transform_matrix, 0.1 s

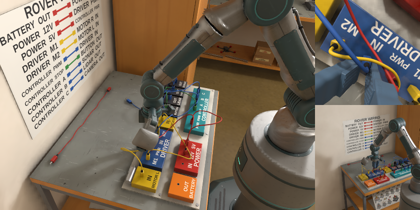R 532 128 48, -2 2 -100, -30 95 2, 11. Base. Camera 391 710 726, 16 -75 -65, -97 -25 5
matrix: -0.954 -0.298 -0.019 0.532 -0.298 0.954 0.015 0.128 0.013 0.020 -1.000 0.048; gripper: 0.011
base: 0.000 0.000 0.000

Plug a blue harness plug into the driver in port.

matrix: -0.952 -0.306 -0.011 0.531 -0.306 0.952 0.013 0.127 0.007 0.015 -1.000 0.045; gripper: 0.026
